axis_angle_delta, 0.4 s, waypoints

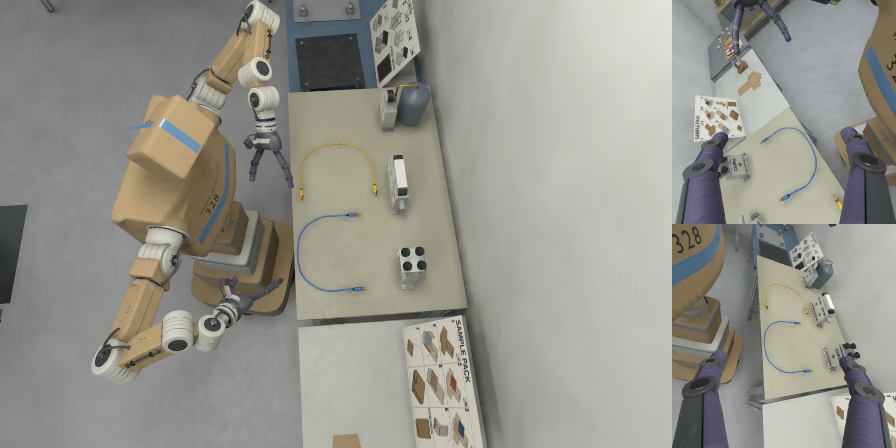R 304 -300 410, 23 72 -65, 93 4 37, 126, tips 0 -74 146, 0 74 147. L 291 -1 452, 15 -73 -67, -88 21 -43, 126, tips 0 75 146, 0 -74 147. Base. Camera 556 -533 1642, -4 34 -94, 99 15 1

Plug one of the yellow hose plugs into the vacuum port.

right position: 0.0 0.1 0.0; rotation: -0.83 -0.55 0.12 0.2
left position: 0.0 0.1 0.0; rotation: -0.87 -0.50 -0.02 0.2
base: 3.4 -6.0 -1.8
